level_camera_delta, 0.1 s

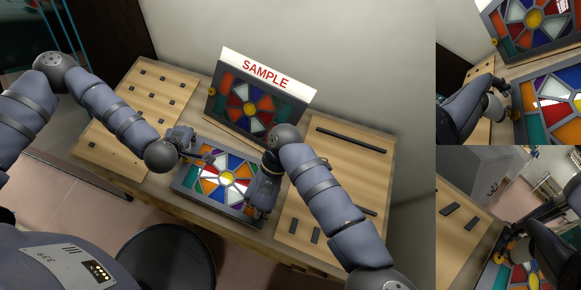R 109 662 125, 0 100 0, -39 0 -92, 18, tips 24 36 122, 23 70 125, 6 70 125, -10 40 66, -22 39 60. L -107 662 293, 0 100 0, -13 0 -99, 22, tips 5 -33 121, 24 -70 125, 6 -70 126, -10 -40 66, -21 -39 60. Base. Camera 708, -2 91 42, 100 3 0

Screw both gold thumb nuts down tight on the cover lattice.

R505502511500483501508t487491502m500501500r500500500l500500500 L503502488499485500503t517504503i500500500m500500500r500500500l500500500 B500500500
